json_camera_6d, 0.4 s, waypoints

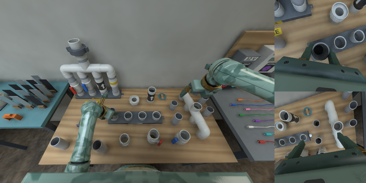R 297 19 520, -1 42 91, 100 1 1, 110. L -162 134 650, 25 22 94, 87 37 -32, 47. Base. Head 0 50. Camera 1397, 0 -64 -77
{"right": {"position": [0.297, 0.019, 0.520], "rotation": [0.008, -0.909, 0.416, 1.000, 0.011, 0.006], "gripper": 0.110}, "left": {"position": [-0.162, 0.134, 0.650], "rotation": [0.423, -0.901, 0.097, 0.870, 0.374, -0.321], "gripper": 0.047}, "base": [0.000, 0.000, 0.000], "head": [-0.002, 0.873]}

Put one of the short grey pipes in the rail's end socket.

{"right": {"position": [0.297, 0.019, 0.520], "rotation": [0.008, -0.909, 0.416, 1.000, 0.011, 0.006], "gripper": 0.110}, "left": {"position": [-0.162, 0.151, 0.669], "rotation": [0.422, -0.901, 0.097, 0.871, 0.373, -0.320], "gripper": 0.033}, "base": [0.000, 0.000, 0.000], "head": [-0.001, 0.873]}
